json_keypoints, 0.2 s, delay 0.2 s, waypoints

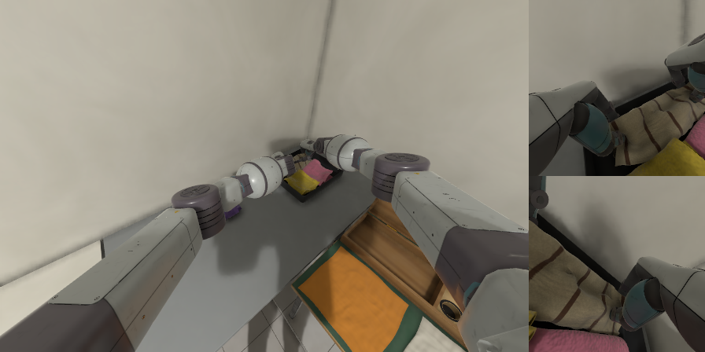R 1021 -436 854, 32 -20 -93, 92 32 25, 0, tips 21 46 153, 27 65 155, 6 60 154. L 928 -255 856, 32 -25 -91, -92 -29 -25, 0, tips 22 -46 152, 30 -65 154, 7 -59 154. Base. Head -10 42. Camera 157 -14 1514, 73 -13 -67, -17 -98 0
{"right": {"points": [983.1, -412.9, 965.0, 1012.1, -439.5, 851.2, 1030.4, -433.1, 856.2], "thumb": [20.9, 45.7, 152.6], "index": [26.8, 65.3, 155.3], "middle": [6.5, 59.6, 153.7]}, "left": {"points": [889.5, -224.7, 965.7, 919.2, -257.6, 853.7, 937.7, -251.8, 858.7], "thumb": [22.1, -45.7, 152.0], "index": [29.9, -64.5, 153.9], "middle": [6.6, -58.8, 153.8]}, "base": [0.0, 0.0, 0.000], "head": [-0.175, 0.734]}

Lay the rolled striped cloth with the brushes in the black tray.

{"right": {"points": [980.3, -415.4, 955.0, 1008.6, -441.7, 841.0, 1026.9, -435.1, 845.7], "thumb": [24.4, 73.6, 141.4], "index": [28.9, 44.1, 146.3], "middle": [6.9, 51.2, 149.0]}, "left": {"points": [886.8, -224.8, 955.0, 916.3, -258.8, 843.4, 934.8, -252.9, 848.2], "thumb": [24.6, -69.2, 142.9], "index": [28.8, -48.0, 146.7], "middle": [6.4, -51.0, 149.6]}, "base": [-0.9, -0.1, 0.000], "head": [-0.176, 0.735]}
